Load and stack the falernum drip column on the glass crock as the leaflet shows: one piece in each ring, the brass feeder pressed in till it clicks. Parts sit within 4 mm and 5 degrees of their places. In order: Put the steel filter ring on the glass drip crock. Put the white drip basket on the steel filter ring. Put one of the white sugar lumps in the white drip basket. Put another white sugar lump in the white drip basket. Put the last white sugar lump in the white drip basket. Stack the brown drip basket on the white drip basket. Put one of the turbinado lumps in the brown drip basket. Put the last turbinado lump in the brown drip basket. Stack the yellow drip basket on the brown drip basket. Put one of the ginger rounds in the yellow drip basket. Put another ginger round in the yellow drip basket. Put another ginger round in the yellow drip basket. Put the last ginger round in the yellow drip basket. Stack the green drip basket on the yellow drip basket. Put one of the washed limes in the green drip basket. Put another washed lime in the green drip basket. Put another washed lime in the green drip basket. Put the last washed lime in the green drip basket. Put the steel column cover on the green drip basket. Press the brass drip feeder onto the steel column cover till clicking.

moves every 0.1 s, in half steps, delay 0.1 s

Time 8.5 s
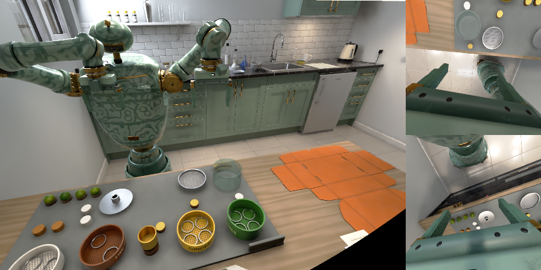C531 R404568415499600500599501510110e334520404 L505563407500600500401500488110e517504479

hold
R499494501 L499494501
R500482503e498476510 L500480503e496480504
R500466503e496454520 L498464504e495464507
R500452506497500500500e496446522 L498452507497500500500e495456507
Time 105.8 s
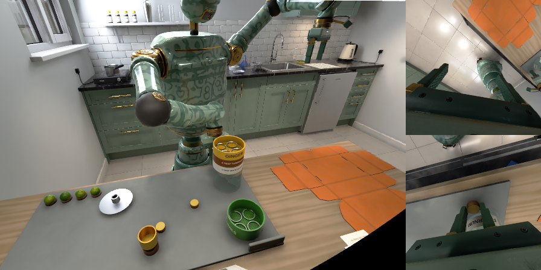C531 R511624402507596473597500525029e465545365 L623536471500600500424500435110e590478536

R504398499500510500500
R504394499500512500500
R501396499500512500500e492444497
R499396496501514501500
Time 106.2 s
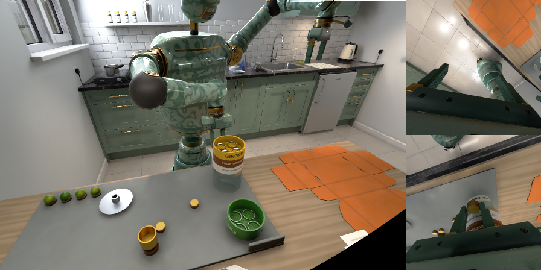C531 R512602402505596473599499517029e465531363 L623536471500600501424500435110e590478536

R501400486501520501500
R502410476500524500500
R503440462499530501500
R506472451499534501500
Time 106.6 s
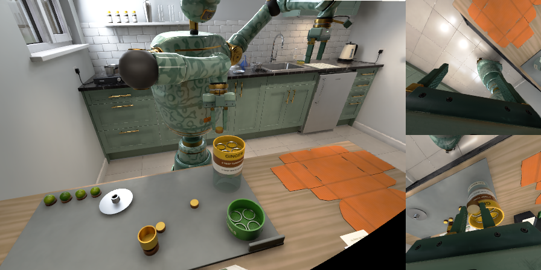C531 R512580399501596473600499503029e461519363 L623536471500600500424500435110e590478536

R508496444500536500500
R507510439500538500500
R505516441500536500500
R508514444499536499500
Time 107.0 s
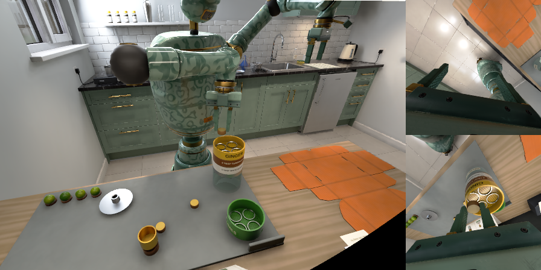C531 R514578387493596474597500475029e457518363 L623536471500600500424500435110e590478536

R508512449499532499500
R506510459500524500500
R504506478500514500500
hold
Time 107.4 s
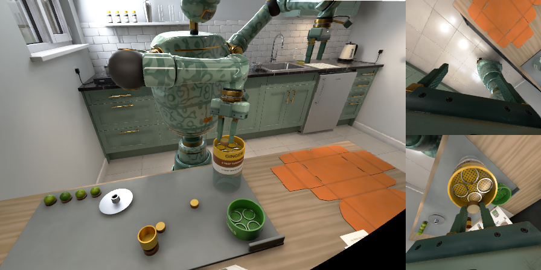C531 R515581375487596476588500453029e456520362 L623536471500600500424500435110e590478536

R500498500
hold
hold
hold
R500516503
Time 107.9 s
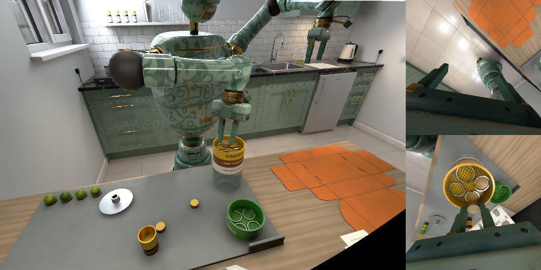C531 R516581374487596476587500451029e456520362 L623536471500600500424500435110e590478536

R500534503
R500536500
R500528500
R499522501
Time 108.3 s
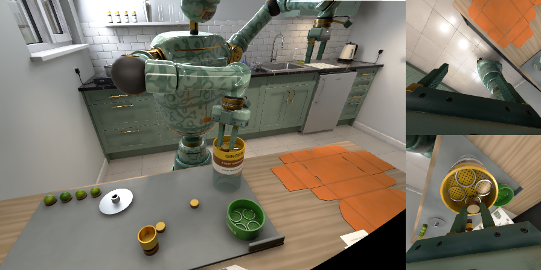C531 R516587374486596476587500451029e457524362 L623536471500600500424500435110e590478536

R499516501
R500508500e499512499
R500502500500500500510
R500500500500500500505
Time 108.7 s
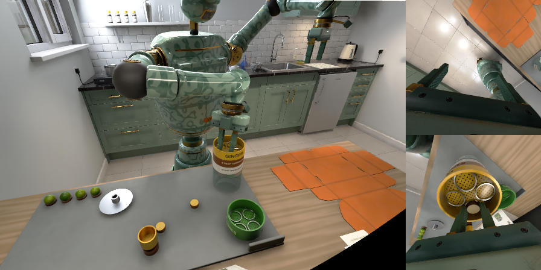C531 R516591375487596476587500451029e457526362 L623536471500600500424500435110e590478536

hold
hold
hold
hold
R499486501
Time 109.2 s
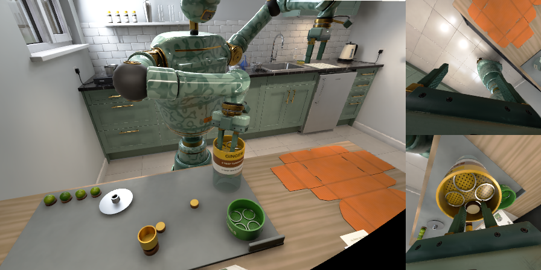C531 R516591374487596476587500451034e457527362 L623536471500600500424500435110e590478536

R499474501
R499462501
R497454500500500500508
R486458491501502499500
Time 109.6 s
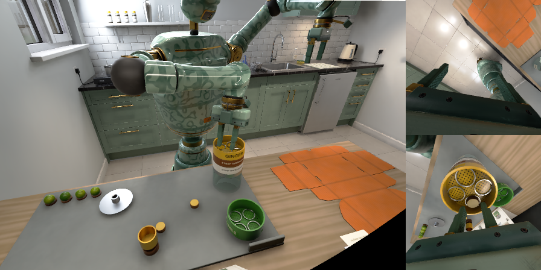C531 R516584375487596476587500451039e457524362 L623536471500600500424500435110e590478536

R471474478503506497500
R452502463507508496500
R436526450509508495500
R430542445509510495500
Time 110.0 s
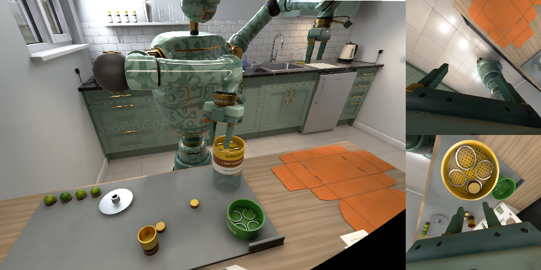C531 R508582368488597481585500447042e447521361 L623536471500600500424500435110e590478536

R432548446509510495500
R433550448507510496500
R432550446507510496500
R430550445507510493500
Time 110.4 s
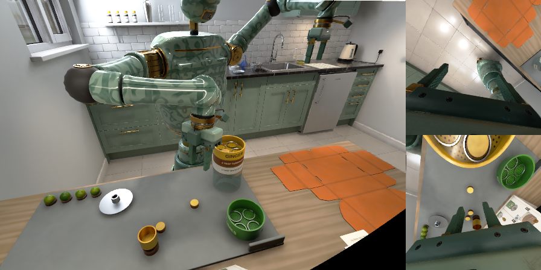C531 R493593357491599488581500441042e428528362 L623536471500600500424500435110e590478536

R432548446507508493500
R433548445506508495500
R434548446506510495500
R434548446507510493500
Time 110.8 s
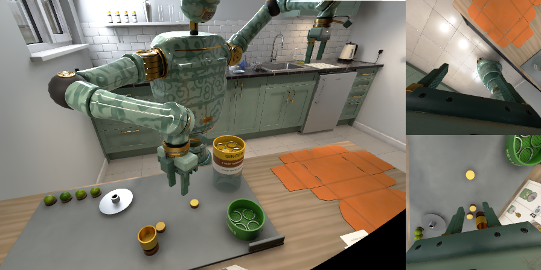C531 R477604344495600495576500435042e413533366 L623536471500600500424500435110e590478536

R437546449507508493500
R449536460504506496500
R464524473502506496500
R482512486
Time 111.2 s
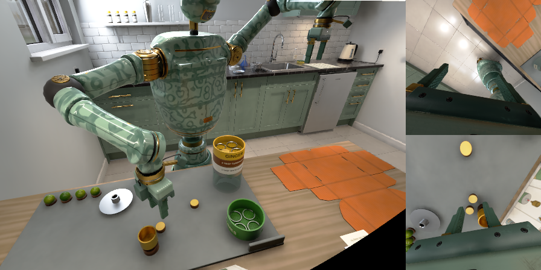C531 R465613335499600500572500431042e407536370 L623536471500600500424500435110e590478536

hold
R500498500
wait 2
R500522503
R500548503
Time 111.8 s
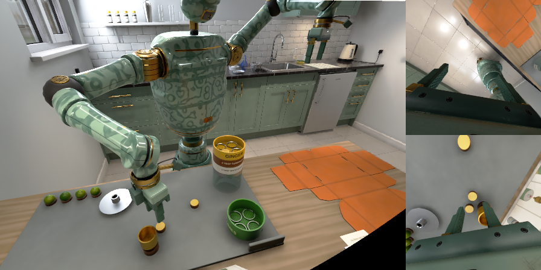C531 R463614333500600500572500430042e405537370 L623536471500600500424500435110e590478536

R501560501
R501562501500500500497
R500552503
R499534501500500500497
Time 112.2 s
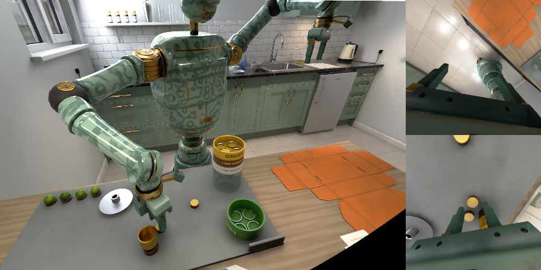C531 R464627334500600500572500430039e409541369 L623536471500600500424500435110e590478536

R499516501
R500504500500500500497
R500500500
R500498500500500500497
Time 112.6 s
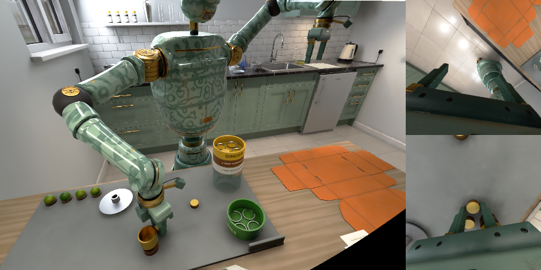C531 R463631334500600500572500430033e410543369 L623536471500600500424500435110e590478536

hold
R499498501500500500497
R499500501
hold
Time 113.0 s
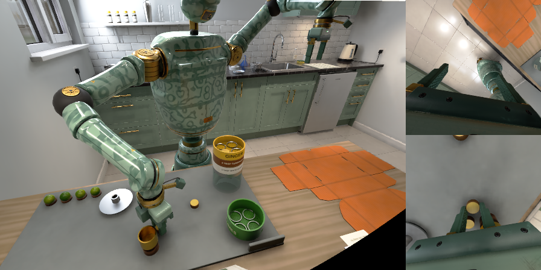C531 R463631334500600500572500430029e410543369 L623536471500600500424500435110e590478536

hold
R500470500
R500440500500498500500
R499414501
R499398501500498500500
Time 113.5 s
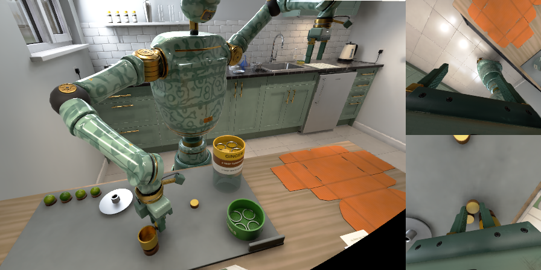C531 R463625334500600500572500431029e408540369 L623536471500600501424500435110e590478536

R503392503500498500500
R507394507500496500500
R518398516500496500500
R530406530501494501500
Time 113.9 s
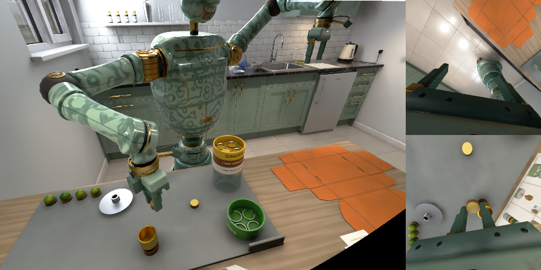C531 R464602335500600499573499432029e403534371 L623536471500600501424500435110e590478536

R549424545501492501500
R565446559500492500500
R573466568500492500500e545484478
R578482573503492500500
